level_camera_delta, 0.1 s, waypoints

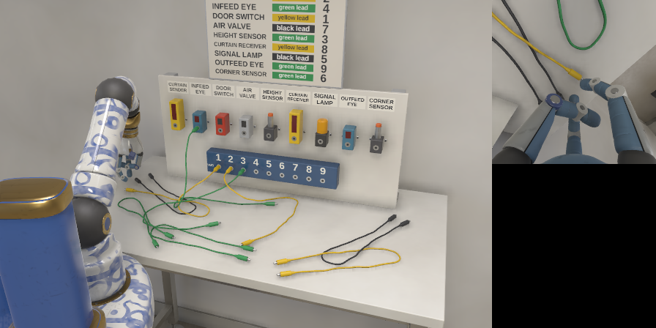R -408 723 1525, -9 100 2, -97 -10 22, 28, tips 0 28 102, 17 10 147, -16 10 146. Base. Camera 781, -1 41 91, 100 2 0

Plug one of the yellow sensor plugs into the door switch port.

R515520490500501500499t500500500i500500500m500500500 B500500500
